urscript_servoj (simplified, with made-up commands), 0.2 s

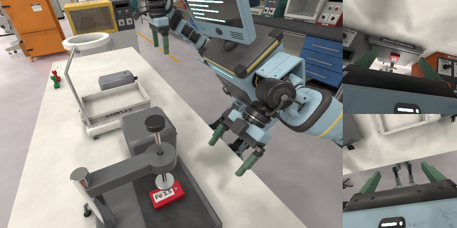R joints 166 8 -87 61 -57 115 -119, 496 -46 297, 0 0 -100, 0 -100 0, 110. L joints 96 82 -30 116 81 -87 31, 515 455 124, 60 0 -80, -2 100 -1, 110. Torso joints 258. Camera 763 709 537, -28 -74 -61, -91 41 -7
right: servoj([2.8995, 0.1471, -1.5200, 1.0637, -0.9967, 2.0104, -2.0741])
right: rq_move(0)
left: servoj([1.6839, 1.4368, -0.5290, 2.0204, 1.4070, -1.5240, 0.5360])
left: rq_move(0)
set_torso([0.258])

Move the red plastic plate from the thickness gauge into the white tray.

left: servoj([1.6891, 1.4031, -0.5278, 2.0305, 1.3787, -1.5246, 0.5333])
